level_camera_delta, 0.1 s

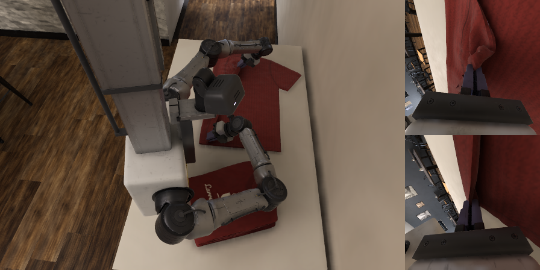R 9 1064 741, -78 62 11, 61 79 -8, 3. L 185 1044 1213, -65 76 8, 75 65 -10, 3. Base. Camera 1905, -2 82 58, 100 3 0

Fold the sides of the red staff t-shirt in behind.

R502505501501500505497 L504519500501500509497 B500500500
